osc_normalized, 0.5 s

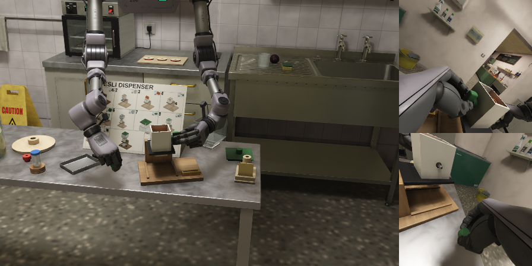R 534 -189 62, -12 18 -98, 85 53 0, 14, tips 15 31 124, 22 59 125, 5 60 125, -12 43 56, -28 40 51. L 525 44 154, 6 -97 -23, -100 -4 -7, 7, tips 16 -34 124, 21 -57 125, 5 -56 125, -12 -43 56, -28 -40 50. Base. Camera 1879 -192 756, -90 21 -39, 22 97 3

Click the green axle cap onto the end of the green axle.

[-0.016, 0.079, 0.141, 0.387, 0.270, -0.259, 0.99, 0.000, 0.000, 0.000, 0.000, 0.000, 0.000, 0.000, 0.000, 0.000, 0.000, 0.000, 0.000, 0.000, 0.000, 0.000, 0.000, 0.000, 0.000, 0.000, 0.000, 0.000, 1.00, 0.000, 0.000, 0.000, 0.000, 0.007, 0.000, 0.000, -0.001, 0.009, 0.000, 0.000, 0.000, 0.000, 0.000, 0.000, 0.000, 0.000, 0.000]
